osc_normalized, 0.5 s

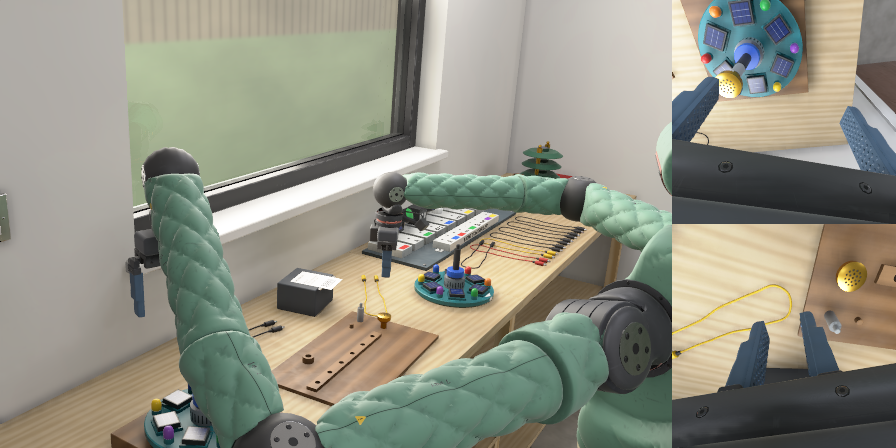R 807 35 129, 0 0 -100, -72 69 0, 29. L 546 715 308, 0 0 -100, 0 100 0, 110. Base. Camera -465 1154 804, 76 -57 -31, -59 -81 4

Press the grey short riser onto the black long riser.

[-0.024, 0.435, -0.263, -0.003, -0.001, 0.000, 0.46, 0.000, 0.000, 0.000, 0.000, 0.000, 0.000, -1.00, 0.000, 0.000, 0.000]
